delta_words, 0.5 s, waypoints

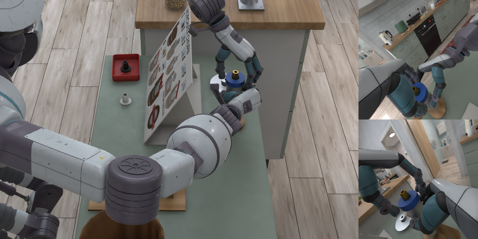R 181 1115 1271, -23 49 84, 96 -2 27, 41, tips 24 26 153, 30 87 154, 6 87 153. L 178 1055 1273, -1 100 -1, -91 0 42, 64, tips 21 -16 153, 30 -101 155, 6 -100 154. Base. Camera 2013, 0 70 72, 100 0 0

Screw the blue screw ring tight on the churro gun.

R down 8 tipleft 1 close 15t503550480i500467488m500482494 L right 3 down 2 away 1 tipaway 1 ccw 36 open 1t500500500i500499500m500500500 B500500500
